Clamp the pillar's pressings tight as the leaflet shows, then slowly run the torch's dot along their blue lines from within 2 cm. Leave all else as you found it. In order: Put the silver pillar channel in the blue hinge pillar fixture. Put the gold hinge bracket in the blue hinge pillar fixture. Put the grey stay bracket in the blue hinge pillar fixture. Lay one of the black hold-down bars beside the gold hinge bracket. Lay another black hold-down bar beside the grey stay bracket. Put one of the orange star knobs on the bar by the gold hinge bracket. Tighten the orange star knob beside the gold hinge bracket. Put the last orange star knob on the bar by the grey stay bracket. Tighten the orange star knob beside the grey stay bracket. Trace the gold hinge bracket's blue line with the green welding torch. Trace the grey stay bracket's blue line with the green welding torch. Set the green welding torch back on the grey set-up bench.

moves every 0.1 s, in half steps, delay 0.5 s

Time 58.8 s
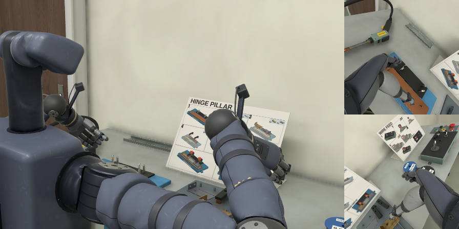C513 R554576465505557582596521479096t515488623i521606624m504606625r487607622l472604602e529568354 L440596563580560507533467412096t515512623i521394624m504394625r487393622l472396602e340596548

hold
R500498500 L500498500
R500490500e500490500 L500490500e500490500
R500480500e500480500 L500480500e500480500
R500470500e498470499 L500472500e498470499
R500464500e500464500 L500464500e500464500
R500456500e502460501 L500454500e502458501
R500448500e503458504 L501448498e505456503
R500450500e504456502 L500450500e504456502
R500454500e500456500 L500454500e500456500
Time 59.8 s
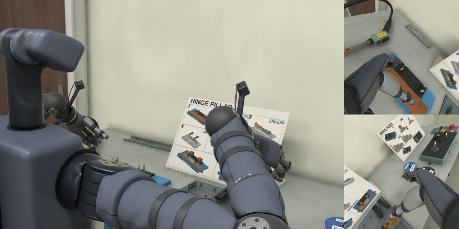C513 R554573465505557582596521479096t515488623i521606624m504606625r487607622l472604602e529565355 L440593563580560507533467412096t515512623i521394624m504394625r487393622l472396602e340592548

R498454499e500456500 L498454499e500454500
R498454499e500456500 L498454499e500456500
R500456500e500456500 L500456500e500456500
R500458500e500456500 L500456500e500456500
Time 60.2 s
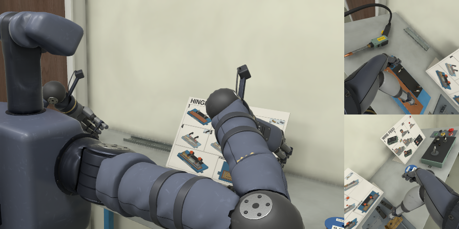C513 R554562465505557582596521479096t515488623i521606624m504606625r487607622l472604602e530556355 L440582563580560507532467412096t515512623i521394624m504394625r487393622l472396602e341583549

R500456500e500456500 L500456500e500456500
R500454500e500456500 L500456500e500456500
R500458500e498456499 L500458500e498456499
R500460500e498456499 L500458500e498456499
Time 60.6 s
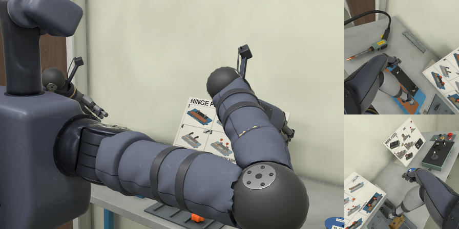C513 R554552465505557582596521479096t515488623i521606624m504606625r487607622l472604602e530546355 L440572563580560507533467412096t515512623i521394624m504394625r487393622l472396602e341573549

R500458500e498456499 L500458500e498456499
R500456500e500456500 L500458500e500458500
R500458500e500458500 L500458500e500458500
R500456500e500460500 L500456500e502458501
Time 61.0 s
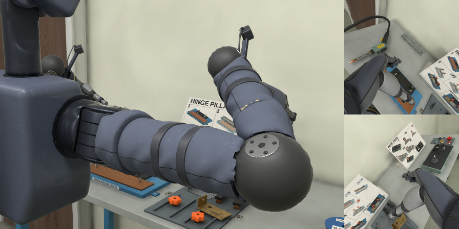C513 R554543465505557582596521479096t515488623i521606624m504606625r487607622l472604602e530536355 L440563563580560507533467412096t515512623i521394624m504394625r487393622l472396602e341563549

R500458500e500460500 L500458500e500460500
R500460500e500458500 L500460500e500460500
R500460500e500460500 L500460500e498460499
R500458500e500458500 L500458500e498458499
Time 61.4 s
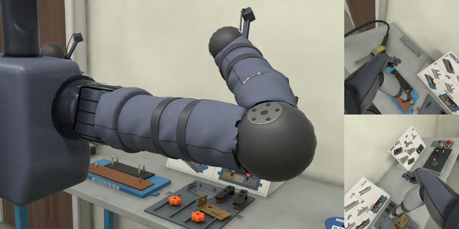C513 R554534465505557582596521479096t515488623i521606624m504606625r487607622l472604602e529527355 L440554563580560507533467412096t515512623i521394624m504394625r487393622l472396602e341554549

R498458499e498454499 L500458500e498456499
R498462499e497454496 L500462500e496458498
R500470500e496456495 L498470499e493462496
R500480500e497470496 L498480499e495474497
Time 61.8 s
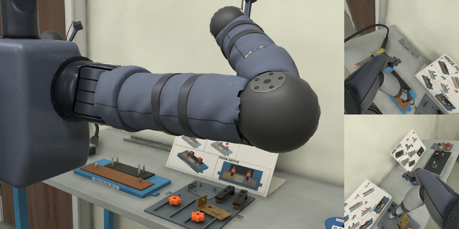C513 R554525465505557582596521479096t515488623i521606624m504606625r487607622l472604602e530518355 L440545563580560507533467412096t515512623i521394624m504394625r487393622l472396602e341545549

R500490500e498488499 L500490500e498488499
hold
hold
hold
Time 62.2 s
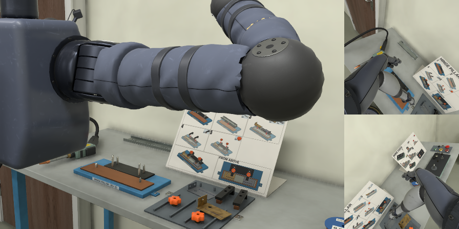C513 R554516465505557582596521479096t515488623i521606624m504606625r487607622l472604602e529508355 L440536563580560507533467411096t515512623i521394624m504394625r487393622l472396602e340536548

hold
hold
B500500503
B500500511
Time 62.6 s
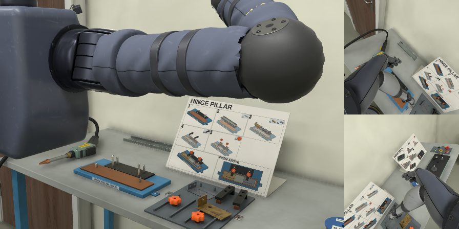C513 R554514465505557582596521479096t515488623i521606624m504606625r487607622l472604602e529507354 L440534563580560507533467412096t515512623i521394624m504394625r487393622l472396602e340534548

B500500522
L497500501 B500500533
R496498503 B500500542
R496498503 B500500551
L497500501 B500500559
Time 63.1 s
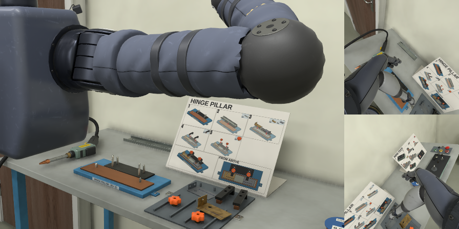C513 R554514466505557582596521480096t515488623i521606624m504606625r487607622l472604602e530507356 L439534563580560507533467412096t515512623i521394624m504394625r487393622l472396602e338534547

R499500502 B500500566
R499500502 B500500571
B500500575
B500500578
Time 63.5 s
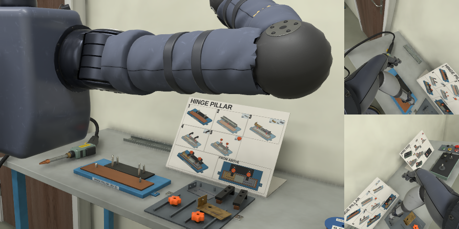C513 R549514481496557582597521490096t515488623i521606624m504606625r487607622l472604602e538507371 L425534565578560516542467416096t515512623i521394624m504394625r487393622l472396602e325534537

B500500580
L498498499 B500500580
B500500577
B500500574
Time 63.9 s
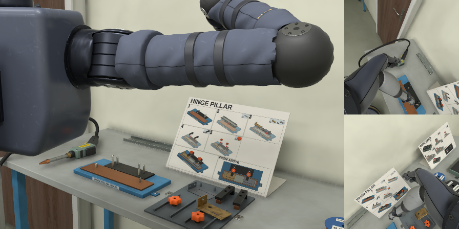C513 R536514507479557580597521510096t515488623i521606624m504606625r487607622l472604602e549507398 L397534565574560531558467426096t515512623i521394624m504394625r487393622l472396602e304534515

L501500498 B500500569
B500500563
B500500556
B500500548
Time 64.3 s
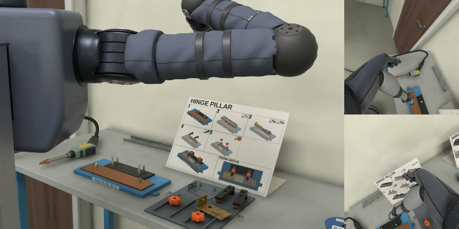C513 R514514534461557572592521533096t515488623i521606624m504606625r487607622l472604602e553507431 L366534557564560548574467442096t515512623i521394624m504394625r487393622l472396602e287534486

B500500538
R503500499 L502500501 B500500528
B500500517
R505500498 L504498502 B501500507
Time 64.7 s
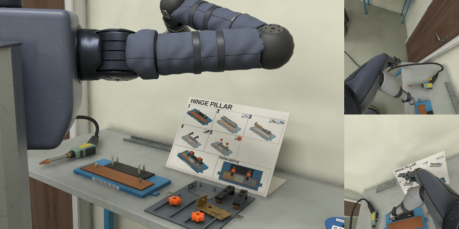C513 R492514552447557563583521551096t515488623i521606624m504606625r487607622l472604602e550507458 L341534544553560560585467458096t515512623i521394624m504394625r487393622l472396602e279534461

B508500501
B520500499
B534500499
B546500499
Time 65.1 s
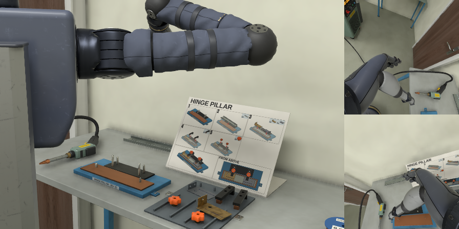C513 R478514560441557557578521560096t515488623i521606624m504606625r487607622l472604602e547507470 L330534535546560565589467468096t515512623i521394624m504394625r487393622l472396602e277534448

B555500499
B560500500
R499500502 B560500500
B556500500
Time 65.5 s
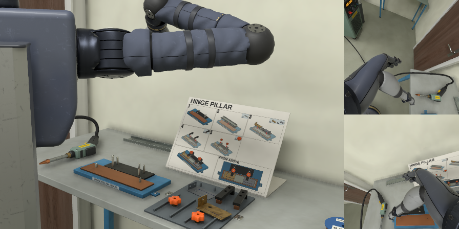C513 R477513563440557557577520560096t515488623i521606624m504606625r487607622l472604602e545507477 L329533539546560566589467468096t515512623i521394624m504394625r487393622l472396602e275534457

B549500500
B539500500
B526500499
B512500499
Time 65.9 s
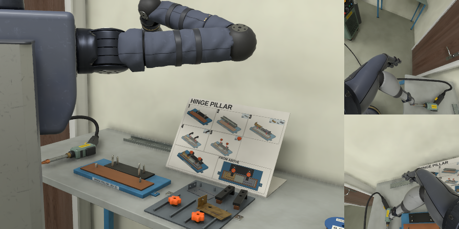C513 R471514589441557557577521560096t515488623i521606624m504606625r487607622l472604602e539507501 L322534565546560565589467468096t515512623i521394624m504394625r487393622l472396602e269534481

B502500496
B499500488
B499500476
R502502501 L503502504 B500500466
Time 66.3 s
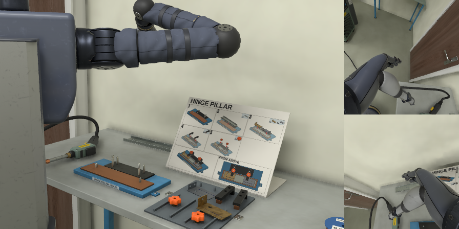C513 R466515609441557557577521560096t515488623i521606624m504606625r487607622l472604602e535507518 L317535584546560565589466468096t515512623i521394624m504394625r487393622l472396602e265534498

B500500457
R503502504 B500500449
L503498499 B500500442
B500500435
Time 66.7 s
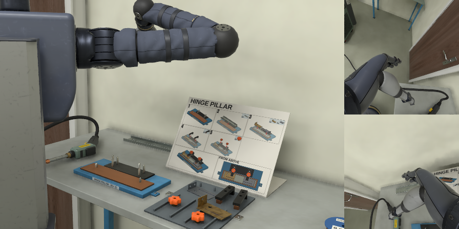C513 R469514607442557558579520558096t515488623i521606624m504606625r487607622l472604602e536507514 L320534586548560564588467466096t515512623i521394624m504394625r487393622l472396602e265534503

R502498496 B500500429
B500500425
B500500422
R500500500 L502500501 B500500420
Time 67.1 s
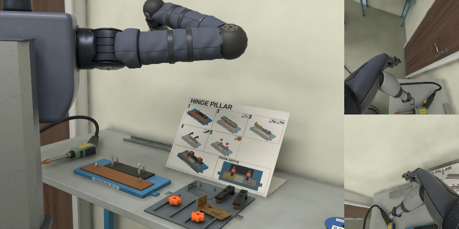C513 R486514598451557565586521547096t515488623i521606624m504606625r487607622l472604602e539506493 L335534598556560557582466454096t515512623i521394624m504394625r487393622l472396602e270535524

B500500419
B500500420
B500500422
B500500426
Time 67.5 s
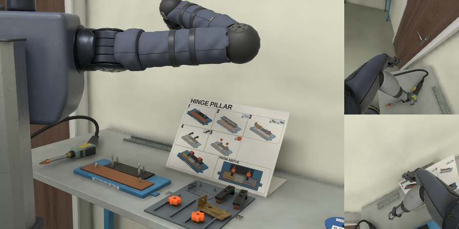C513 R509514576466557575594521527096t515488623i521606624m504606625r487607622l472604602e538506462 L362534609567560543571467437096t515512623i521394624m504394625r487393622l472396602e283535552

B500500430
B500500436
B500500443
L497500501 B500500450
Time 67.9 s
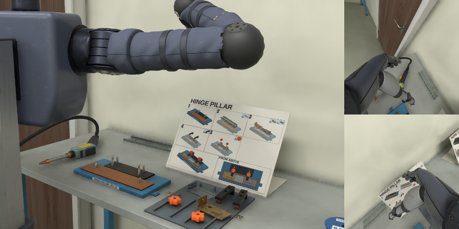C513 R529514547485557581598521504096t515488623i521606624m504606625r487607622l472604602e530506430 L395534615576560526553467422096t515512623i521394624m504394625r487393622l472396602e304535579

R499500502 L497500501 B500500458
L497500501 B500500468
L497500501 B500500478
B500500488
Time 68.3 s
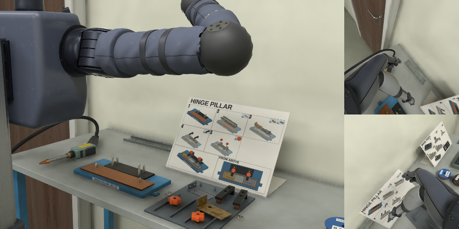C513 R540514520502557582596521483096t515488623i521606624m504606625r487607622l472604602e517506406 L422534614579560510536467413096t515512623i521394624m504394625r487393622l472396602e326535596

R498500504 L497500501
hold
hold
hold
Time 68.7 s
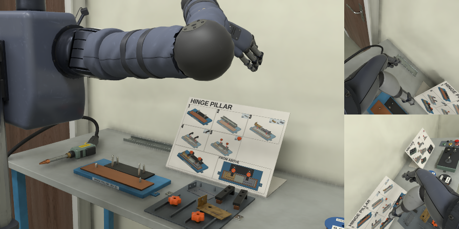C513 R543514504511557581594521472096t515488623i521606624m504606625r487607622l472604602e509506394 L437534610580560501526467409096t515512623i521394624m504394625r487393622l472396602e337535603

hold
hold
Lr500501500
Li501500500m501500500r500518501l500505503
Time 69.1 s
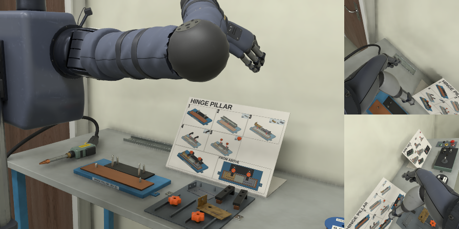C513 R544514502513557581593521471096t515488623i521606624m504606625r487607622l472604602e509507394 L439534610580560500525467409096t515512623i521394624m504394625r487393622l472396602e338535604

Li502500500r501547490l503533506
Li502500500m502500500r502562461l507560489
Lr502543450l507557460
Lr501517458l502529455
Ll500504471
Lr501501493l500498489
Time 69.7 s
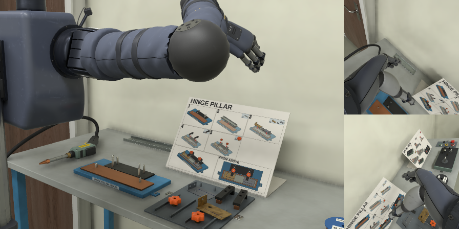C513 R544514502513557581593521471096t515488623i521606624m504606625r487607622l472604602e509507394 L439534610580560500525467409096t515512623i522395624m504394625r488405623l472399604e338535604

L502502501t500497501i500506501m500503500l501500496
L506514510502504505500t500489501i500508501m500512500
L514528521502510510500t500489501i501507501m500512500
L525546535503518515500t500494500i501505500m500505500
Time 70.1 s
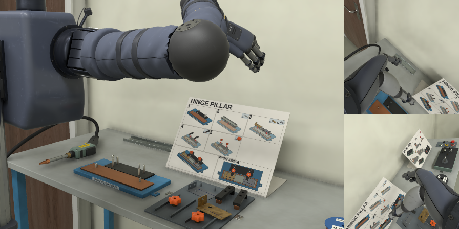C513 R544514502513557581593521471096t515488623i521606624m504606625r487607622l472604602e509507394 L439534610580560500525467409096t515512623i523394624m506394625r489459570l478462566e338535604

L534562547505524521500t500496500i500505500m500503500
L538572553508526524500t500498500i499500500m500501500
L542576555510528525500t500492501i500501501m500505500r500499498l500499499
L543578556510528525500t500498500i500501500m500501500r499500500
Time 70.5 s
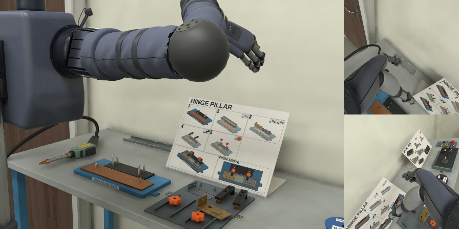C513 R544514502513557581593521471096t515488623i521606624m504606625r487607622l472604602e509507394 L440536611578562498523468408088t515505625i523402625m506402625r490460566l479461560e338535604

L543578556510528525500t500494500i500505500m500502500r500500499l500500499
L542578555512528524500t500503499i500501499m500499500r500500501l500501500
L542578555512526524500
L543578556512526524500t500504500e556508509
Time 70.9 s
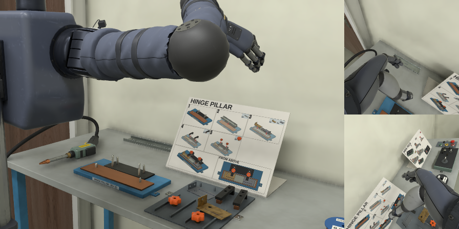C513 R544514502513557581593521471096t515488623i521606624m504606625r487607622l472604602e509507394 L447550621566574488511475404079t515499624i523405626m506406625r491460566l479461560e344540604

L544578554515528523500
L544576554515528523500
L542578553516528522500
L542578553519528521500
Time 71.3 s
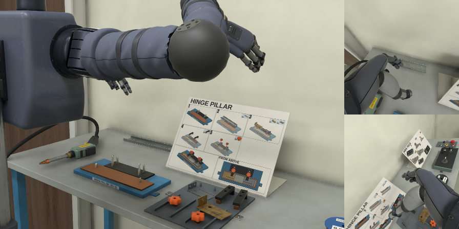C513 R544514502513557581593521471096t515488623i521606624m504606625r487607622l472604602e509507394 L455568633548586482494482402073t515496624i523408625m506408625r490460566l478461559e355545606

L542578553521528520500
L543578551520528519500
L542580550520526519500
L539576547520524517500
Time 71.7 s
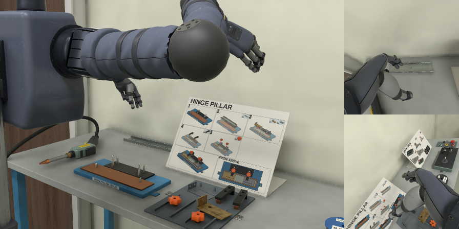C513 R544514502513557581593521471096t515488623i521606624m504606625r487607622l472604602e509507394 L464585645527594482476488404077t515499624i524407625m506407625r490460566l478461559e369546607

L535572542517522515500
L522558527512514508500
L509542509
L499522502
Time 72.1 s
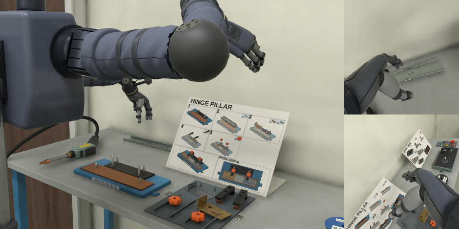C513 R544514502513557581593521471096t515488623i521606624m504606625r487607622l472604602e509507394 L472603656509599491457496410077t515499624i524407625m506407625r490460566l478461559e386549604

L497506501502500501500
hold
hold
hold
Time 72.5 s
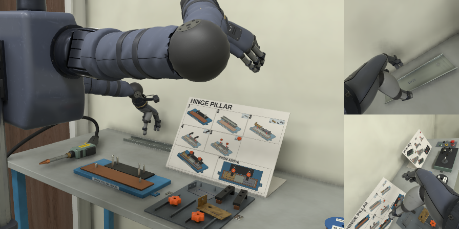C513 R544514502513557581593521471096t515488623i521606624m504606625r487607622l472604602e509507394 L478617664499600499445499416077t515499624i524407625m506407625r490460566l478461559e401550599

hold
L500500500
hold
hold
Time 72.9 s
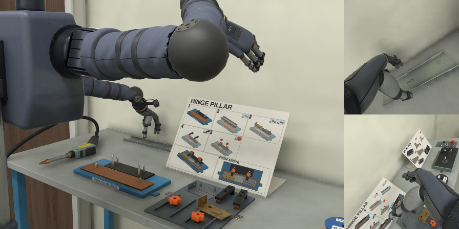C513 R543514502513557581593521471096t515488623i521606624m504606625r487607622l472604602e509507394 L478619664499600500445500416077t515499624i524407625m506407625r490460566l478461559e401550599

hold
L499512502501500498500
L496528503499502497500
L496538503
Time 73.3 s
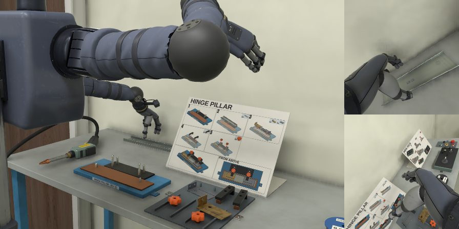C513 R544514502513557581593521471096t515488623i521606624m504606625r487607622l472604602e509507394 L478619664499600500445500416077t515499624i524407625m506407625r490460566l478461559e401550598

L499538502
L500534500
L500526500
L500514500
hold
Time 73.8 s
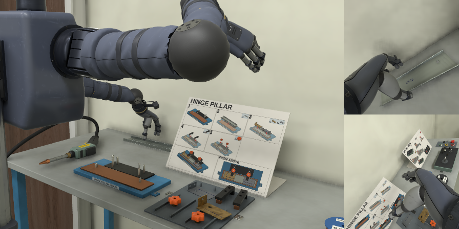C513 R544514502513557581593521471096t515488623i521606624m504606625r487607622l472604602e509507394 L477623664500600500444500417077t515499624i524407625m506407625r490460566l478461559e404551597

hold
L500504500500500500500
hold
L498502499m501499500
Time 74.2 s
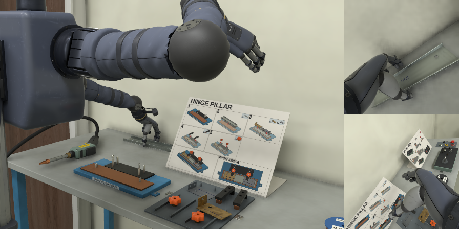C513 R544514502513557581593521471096t515488623i521606624m504606625r487607622l472604602e509507394 L478629664500600500444500417077t515499624i524407625m506408625r490460566l478461559e410552593

hold
hold
Lt500496500i500505500m500504501
Lt500495500i500506500m500505500
